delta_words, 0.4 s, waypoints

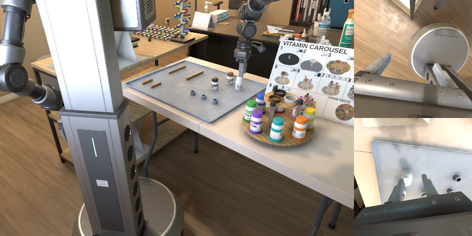R 300 547 1325, 0 100 -1, -42 -1 -91, 46. L -507 789 1140, 4 100 8, 95 -2 -30, 110. Base. Camera 1373, -2 51 86, 100 3 0

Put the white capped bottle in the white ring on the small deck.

R left 3 down 9 away 31 cw 1 L right 0 B500500500
